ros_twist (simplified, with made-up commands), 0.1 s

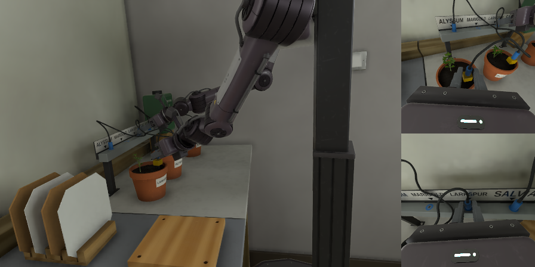R 629 74 970, 83 33 -45, 36 -93 -1, 18. L 388 273 940, 87 -21 -44, -23 -97 0, 25. Base. Camera -110 897 1165, 47 -86 -21, -88 -46 -8

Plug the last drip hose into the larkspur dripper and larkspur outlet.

right_twist: {linear: {x: -0.003, y: 0.000, z: 0.005}, angular: {x: 0.00, y: 0.00, z: 0.00}}
right_gripper: {position: 0.024}
left_twist: {linear: {x: -0.005, y: -0.002, z: 0.003}, angular: {x: 0.00, y: 0.00, z: 0.00}}
left_gripper: {position: 0.029}
cmd_vel: {linear: {x: 0.000, y: 0.000}, angular: {z: 0.00}}
